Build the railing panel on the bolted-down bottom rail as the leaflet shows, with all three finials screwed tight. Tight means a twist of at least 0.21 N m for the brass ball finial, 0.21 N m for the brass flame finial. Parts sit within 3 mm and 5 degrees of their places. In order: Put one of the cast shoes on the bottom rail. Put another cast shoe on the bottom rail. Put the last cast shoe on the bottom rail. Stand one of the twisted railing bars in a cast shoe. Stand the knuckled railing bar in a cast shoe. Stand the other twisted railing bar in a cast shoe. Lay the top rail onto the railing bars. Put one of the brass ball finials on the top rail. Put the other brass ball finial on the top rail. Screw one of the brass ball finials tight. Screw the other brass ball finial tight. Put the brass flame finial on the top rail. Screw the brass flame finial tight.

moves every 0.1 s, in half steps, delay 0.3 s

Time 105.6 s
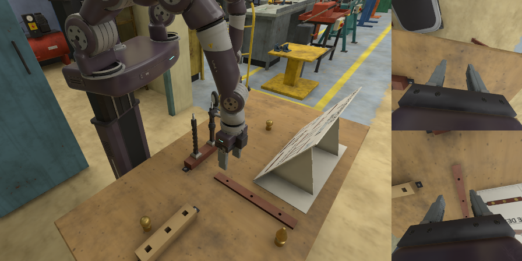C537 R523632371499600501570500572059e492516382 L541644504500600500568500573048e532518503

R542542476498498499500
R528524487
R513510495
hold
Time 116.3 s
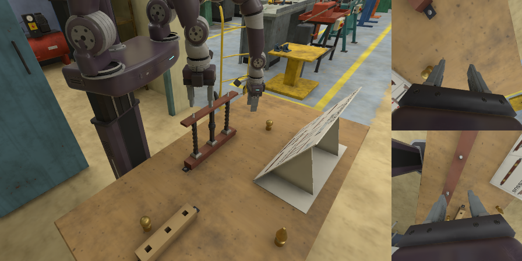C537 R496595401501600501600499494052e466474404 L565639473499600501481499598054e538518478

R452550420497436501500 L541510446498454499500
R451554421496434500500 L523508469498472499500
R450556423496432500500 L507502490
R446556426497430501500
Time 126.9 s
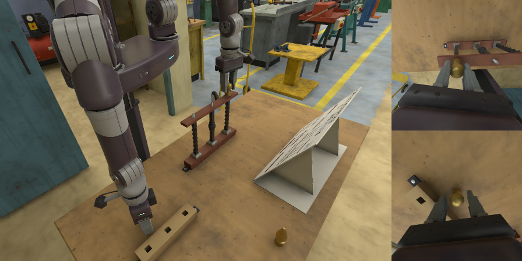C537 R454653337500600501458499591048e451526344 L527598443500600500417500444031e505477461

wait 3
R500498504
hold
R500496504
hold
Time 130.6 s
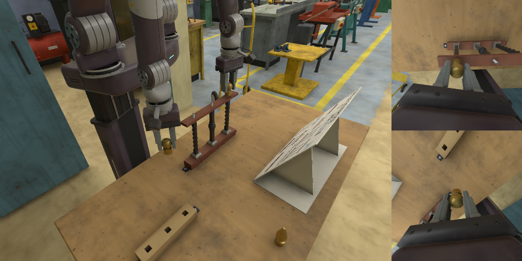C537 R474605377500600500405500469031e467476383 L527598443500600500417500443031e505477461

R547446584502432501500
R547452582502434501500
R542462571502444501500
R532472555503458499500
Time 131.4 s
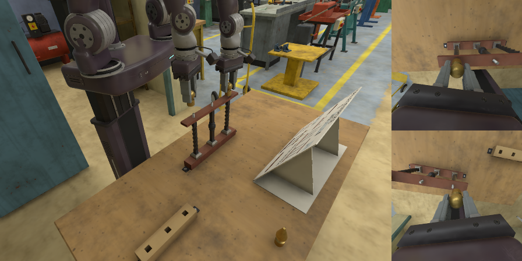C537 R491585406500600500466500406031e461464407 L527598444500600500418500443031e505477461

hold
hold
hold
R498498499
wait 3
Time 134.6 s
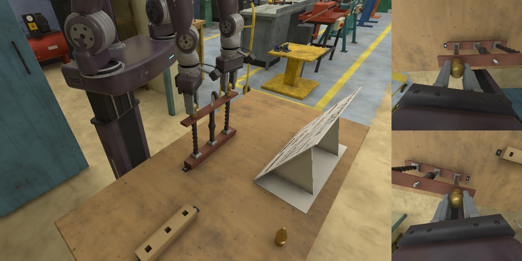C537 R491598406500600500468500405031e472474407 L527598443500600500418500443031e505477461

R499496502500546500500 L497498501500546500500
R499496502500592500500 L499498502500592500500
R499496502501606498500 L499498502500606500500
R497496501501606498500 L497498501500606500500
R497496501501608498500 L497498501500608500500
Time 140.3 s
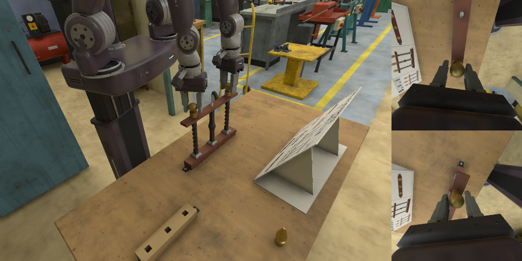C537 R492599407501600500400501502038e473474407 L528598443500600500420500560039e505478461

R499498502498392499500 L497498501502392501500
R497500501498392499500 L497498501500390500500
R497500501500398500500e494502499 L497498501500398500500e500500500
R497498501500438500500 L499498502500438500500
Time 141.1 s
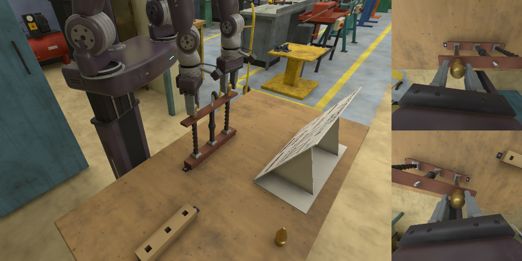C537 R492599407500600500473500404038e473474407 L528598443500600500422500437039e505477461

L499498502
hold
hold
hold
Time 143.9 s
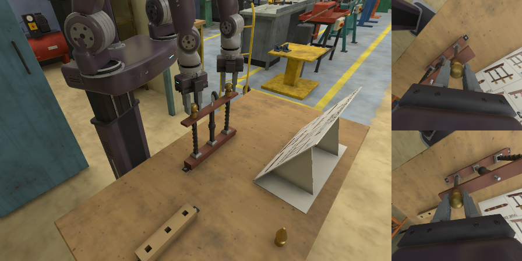C537 R491599406499600500593501536031e474474407 L528598443500600500597500474031e505478461

R499500502502608496500 L499498502500608500500
R499500502501608498500 L499498502500608500500
R499500502501610498500 L497498501500608500500
R499500502499610497500 L497498501500610500500
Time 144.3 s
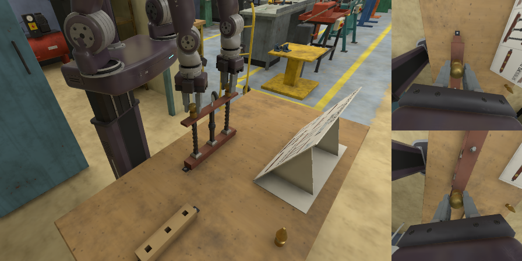C537 R492599406499600500590501455031e473474407 L528598443500600500546500411031e505478461

R499500502501602498500 L499498502500602500500
R499500502501562498500 L499498502500562500500
R499500502500522500500 L499498502500522500500
hold
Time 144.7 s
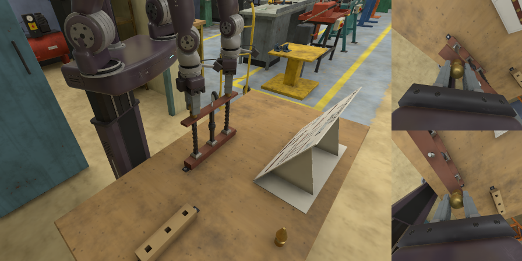C537 R492599406500600500529500404031e473474407 L528598443500600500468500405031e505478461

hold
R497500501500452500510 L497498501500454500510
R497500501498406499508 L497498501500408500507
R497500501498392499500 L497498501500392500500
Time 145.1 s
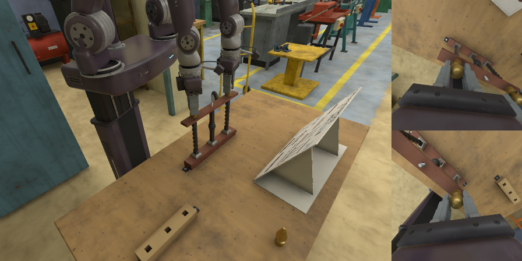C537 R492599406500600500520500402031e473474407 L528598443500600500459500409031e505478461

R500500500498390499500 L497500501502390501500
R498498499498390499500 L499500502502390501500
R497498501498390499500 L499498502500392500500
R497498501499392502500 L497498501500392500500
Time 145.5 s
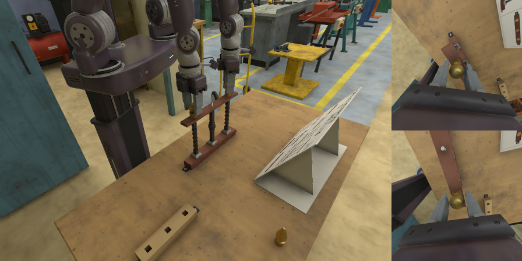C537 R492599407500600500582500443041e474474407 L527598443500600500533500406038e505478461

R497498501499392502500 L497498501502392501500
R499498502498392499500 L497498501502392501500
R497500501498392499500 L498498499500392500500
R497498501500390500500 L498500499500390500500
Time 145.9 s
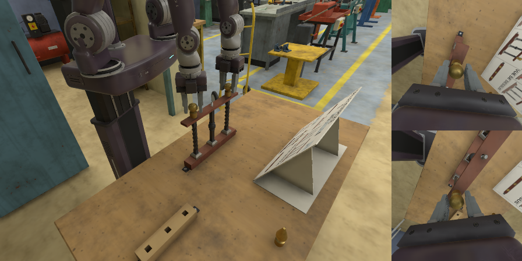C537 R492599407500600500597500523039e474474407 L528598443499600500592500461038e505478461

R498498499500392500500 L497500501502392501500
R498500499497392501500 L497498501502392501500
R497500501497392501500 L499498502500392500500
R497498501498390499500e496502498 L499498502500390500500
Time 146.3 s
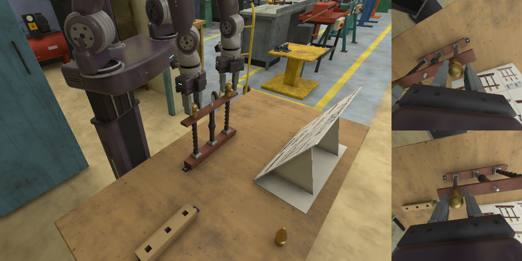C537 R492599406500600500549499587039e474474407 L528598443499600500591501542038e505478461

R499498502500392500500 L497498501500392500500
R497498501500392500500 L497498501500392500500
R497498501498390499500 L498498499502392501500
R498498499498390499500 L498498499502392501500
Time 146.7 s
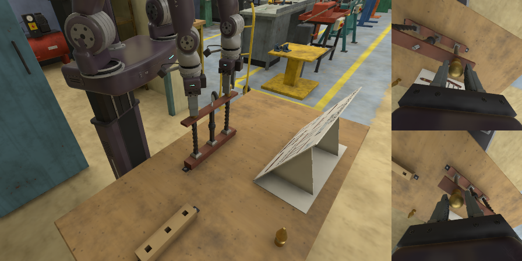C537 R492599407500600500469500595039e473474407 L528598443500600499531501595038e505478461

R500500500498392499500 L497498501500390500500
R499500502498392499500 L497500501500390500500
R497498501497390501500 L499500502500392500500
R497498501497390501500 L499498502501392498500
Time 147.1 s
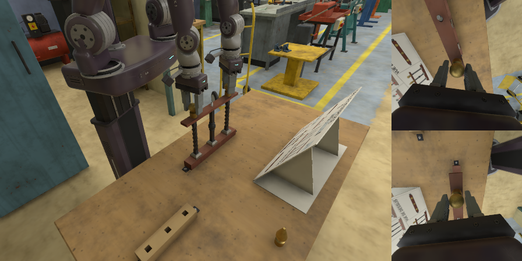C537 R492599406500600500409500541039e473474407 L528598443499600500450500587038e505478461

R497498501500392500500 L497498501501392498500
R497498501500392500500 L498498499500392500500
R500498500498392499500 L498498499500392500500
R500500500498392499500 L497498501500392500500
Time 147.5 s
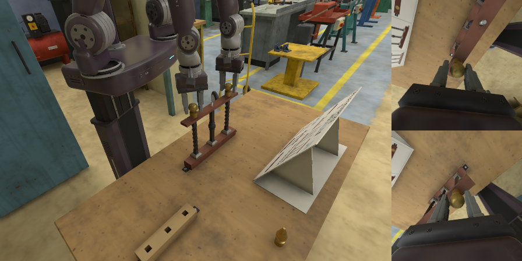C537 R492599407500600500409500459039e474474407 L528598444500600500402500522038e505478461

R497500501500400500500 L497498501500398500500e506498496
R497498501500438500500e499502497 L497498501500436500500
R497498501500478500500 Le503502499
R497498501e494502499
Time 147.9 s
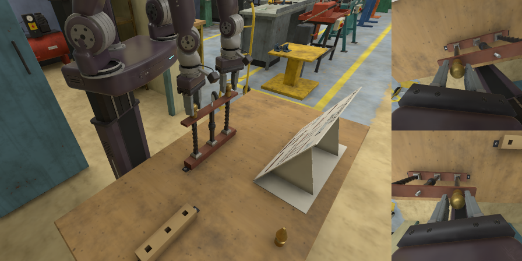C537 R492599407500600500466500406039e475474407 L528598443500600500417500444038e505477461

R497498501500500500461e496502500 L499498502500500500462e506498496
R497500501
hold
hold
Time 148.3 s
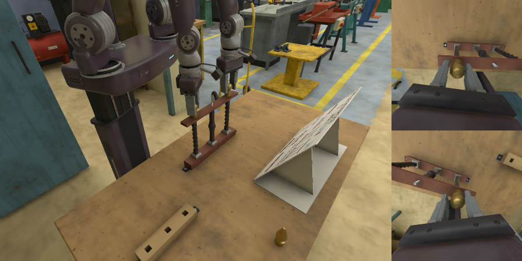C537 R492599407500600500476500403031e473474407 L527598443500600500423499436030e505478461

R499498502499508497500 L498498499500508500500
R499498502499548497500 L498498499500548500500
R500498500501588498500 L497498501500588500500
R500498500501604498500 L497498501498604499500
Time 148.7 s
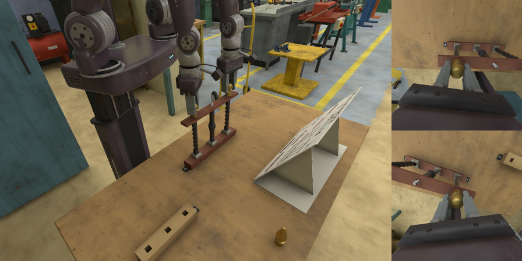C537 R492599407500600500473500404031e473474407 L528598443500600500422499438031e506477461

R499498502501608498500 L497498501498608499500
R499498502503608499500 L499498502500610500500
R499498502503608499500 L499498502500608500500
R499498502501610498500 L499498502500608500500
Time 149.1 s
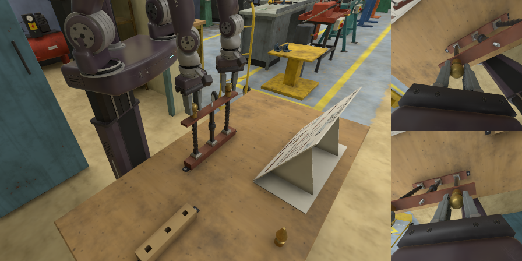C537 R492599406500600499415500447031e473474407 L527598443500600500400500507031e505477461

R499498502501610498500 L499498502500610500500
R499498502501610498500 L497498501500610500500
R499498502501608498500 L497498501500608500500
R499498502501608498500 L499498502500608500500
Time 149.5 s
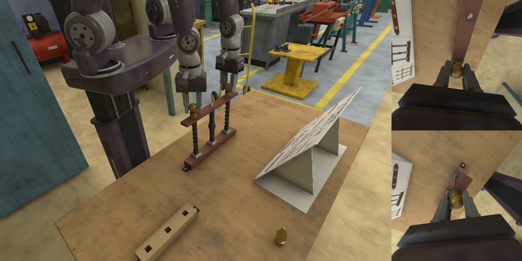C537 R492599406500600499404500527031e473474407 L528598443500600500439500579031e505478461

R499498502503608499500 L499498502500608500500
R499498502501610498500 L499498502500610500500
R498498504501610498500 L499498502500610500500
R498498504503610499500 L497498501500610500500
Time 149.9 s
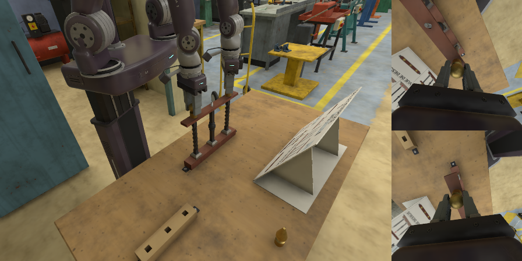C537 R492599406500600500454500589031e473475407 L528598443500600500516500599031e505478461

R499498502503608499500 L497498501500608500500
R498498504503610499500 L499498502500608500500
R498498504504610497500 L499498502500608500500
R498498504502608496500 L499498502500610500500
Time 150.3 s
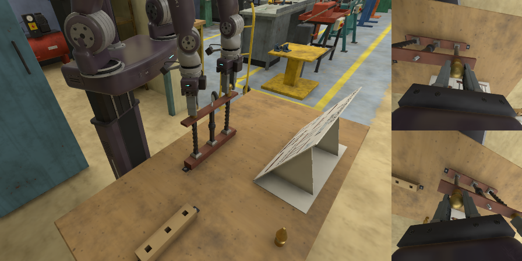C537 R492599406499600499535501594031e473475407 L528598443500600500584500554031e505478461

R500498504504608497500 L499498502500610500500
R500498504504608497500 L497498501500608500500
R501498503502610496500 L497498501498608499500
R501498503502608496500 L498498504498608499500
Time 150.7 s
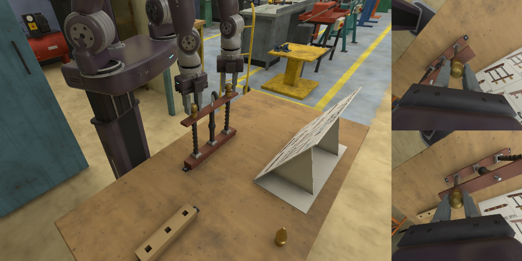C537 R492599406499600499593501537031e474475407 L528598443499600500596500474031e505478461

R501498503502608496500 L499498502500608500500
R499498502499608497500 L499498502500610500500
R499498502499608497500 L497498501498610499500
R499498502501608498500 L497498501498608499500
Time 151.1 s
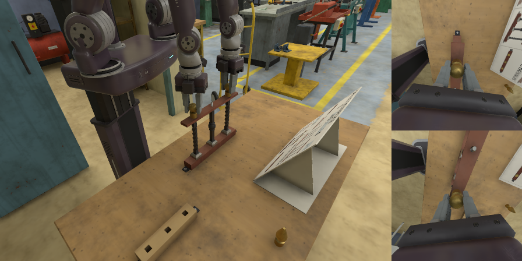C537 R492599406499600500590501455031e474474407 L528598443499600500546500411031e505478461

R499498502501600498500 L497498501500600500500
R499498502501562498500 L499498502500562500500
R499498502500522500500 L499498502500522500500
hold
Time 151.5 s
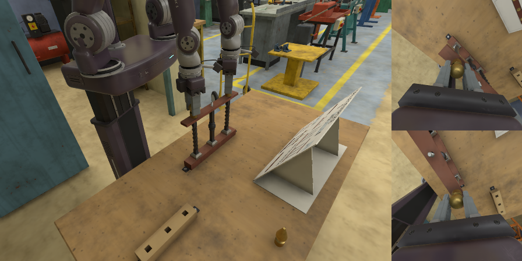C537 R492599406500600500530500405031e474474407 L528599443500600500467500406031e505478461

hold
R497498501498454499510 L497498501500454500510
R497498501498408499507 L497498501501408498508
R497498501500392500500e496502498 L497498501501392498500
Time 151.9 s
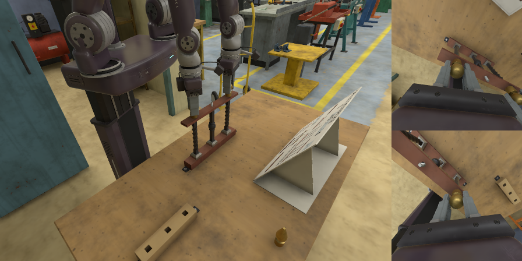C537 R492599406500600500521500402031e474474407 L528599443499600500458500409031e505478461

R497498501500390500500e495502497 L497500501500390500500e506498496
R497498501498390499500 L497498501500390500500
R498500499498392499500 L500498500500392500500
R497500501499392502500 L497500501502392501500
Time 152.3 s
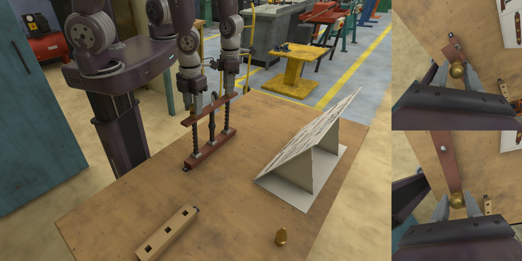C537 R492599407500600500582500443038e473474407 L527599443500600500532500405039e505478461

R497498501499392502500 L497498501502392501500
R497498501498392499500 L497498501500392500500
R497498501498392499500 L497498501500390500500
R497498501498392499500 L497498501500390500500
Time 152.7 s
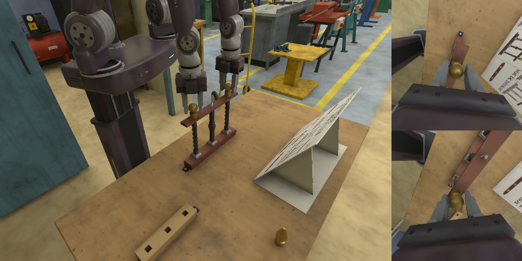C537 R492599406500600500597500523038e473474407 L528599443500600500592500460039e505478461

R499500502499392502500 L500500500500392500500
R500500500499390502500 L499500502500392500500
R500498500498390499500 L497498501500392500500
R497498501498392499500 L497498501500390500500
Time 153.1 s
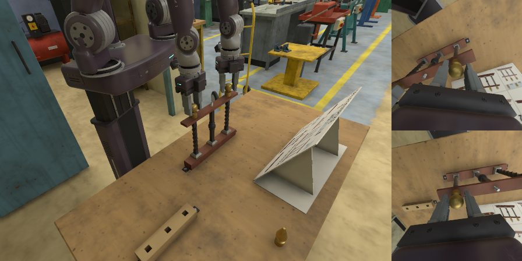C537 R492599407500600500549500587038e474474407 L528599443500600500591500541039e505478461

R497498501498392499500 L497498501502390501500
R497498501500392500500 L497498501502392501500
R497498501499392502500 L498498499500392500500
R497500501497390501500 L500498500500390500500
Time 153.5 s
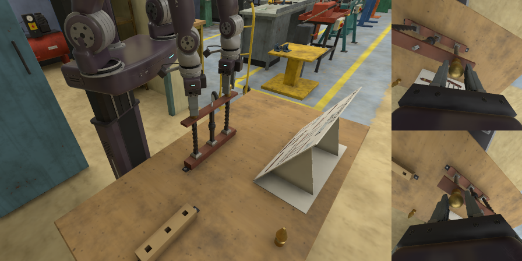C537 R492599407501600500469500595038e474474407 L528599444500600500531500595039e505478461

R497500501498390499500 L499498502500390500500
R498498499498392499500 L497498501500392500500
R498498499498392499500e496502498 L497498501500392500500
R497498501500392500500 L498498499501392498500
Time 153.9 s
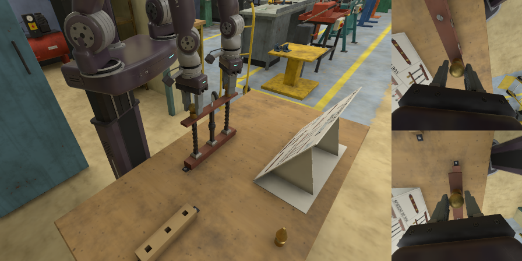C537 R492599407500600500409500541038e474474407 L528599443499600500450500587039e505478461

R497498501500392500500 L498498499501392498500
R499498502498392499500 L497498501500392500500
R499500502498392499500 L499500502500390500500
R497500501498392499500 L499498502500390500500
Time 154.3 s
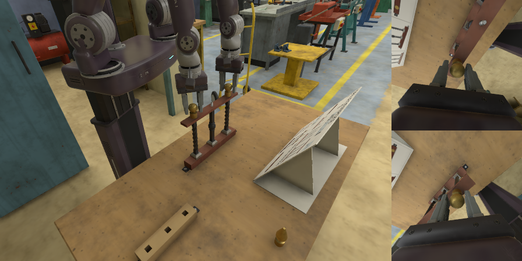C537 R492599406500600500408500460038e474474407 L528598443500600500402500522039e505478461

R498498499498398499500 L497498501500400500500
R498498499500436500500 L497498501500438500500
R497498501 L498498499500478500500
hold
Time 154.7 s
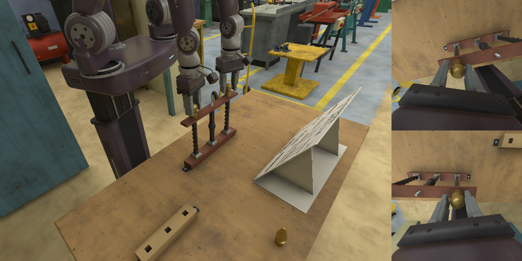C537 R492599406500600500465500406038e474474407 L528599444500600499417499444039e505478461

R499498502500500500462 L497500501500500500461
hold
hold
hold
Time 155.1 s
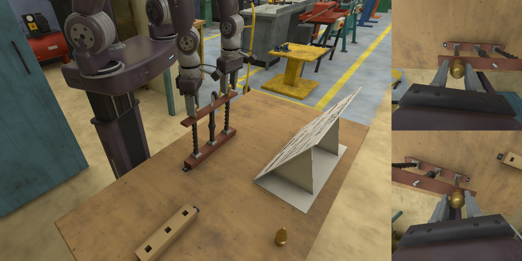C537 R492599407500600500475500403036e474474407 L528599443500600499423499436031e505478461

R497500501498508499500e498500499 L499498502500508500500e507498494
R497500501500548500500 L499498502500548500500
R498500499500588500500 L498500499500588500500
R497500501502604501500 L497500501501604498500
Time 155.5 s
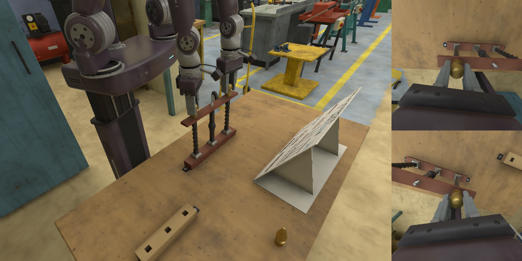C537 R492599407500600500473500404031e474474407 L528599443500600499421499438031e505478461

R497500501502608501500 L497500501500608500500
R499500502502610501500 L499498502500610500500
R499500502500610500500 L499498502498610499500
R499500502500608500500 L499498502500608500500
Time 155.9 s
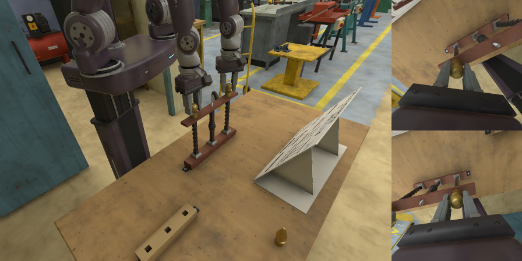C537 R492599406500600500415500447031e474474407 L527599443500600500400500507031e505478460

R499500502503608499500 L499498502500608500500
R499500502503610499500 L499500502498608499500
R499500502501610498500 L499500502498610499500
R499500502501608498500 L499500502500610500500
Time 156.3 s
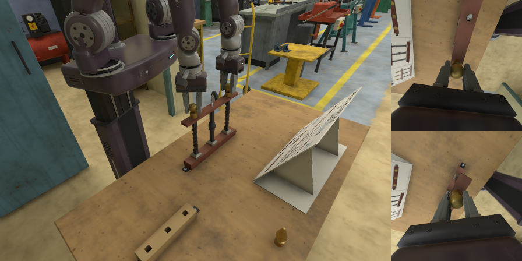C537 R492599406500600500404500527031e474474407 L527599443500600500438500579031e505478461

R499500502503608499500 L500500500500608500500
R499500502503610499500 L500500500498608499500
R498500504503610499500 L497500501498608499500
R498500504503610499500 L497500501498610499500
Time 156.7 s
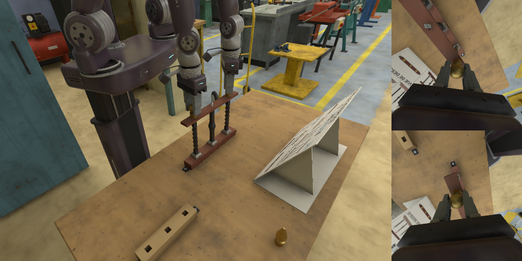C537 R492599406500600500456500590031e474474407 L528599443499600500517500599031e505478461

R498500504503608499500 L497500501498610499500
R498500504503608499500 L498500499500608500500
R498500504503608499500 L498498499500608500500
R498500504503610499500 L497498501498610499500
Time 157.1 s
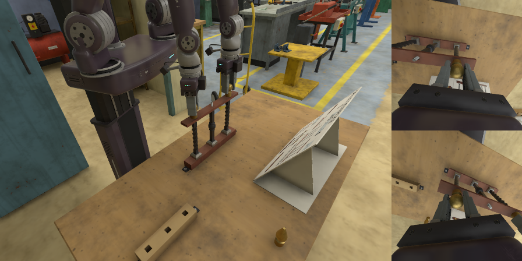C537 R492599406500600499537501593031e474474407 L528599443500600500584500554031e505478461

R498500504504610497500 L497498501498608499500
R498500504504608497500 L497498501500608500500
R500500504504608497500 L499498502500608500500
R500500504502608496500 L499500502500610500500
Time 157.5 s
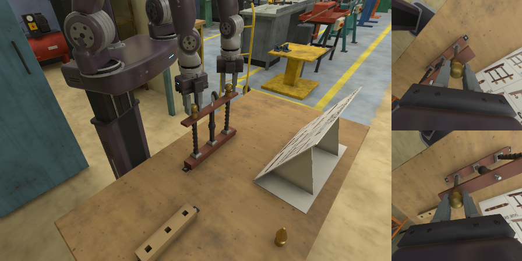C537 R492599406499600499594501535031e474474407 L528599443500600500597500474031e505478461

R501500503502608496500e496502500 L497500501500610500500
R501500503502608496500e493502497 L497500501500608500500e504498495
R499500502499610497500 L499500502500610500500
R499500502499608497500 L499500502500610500500
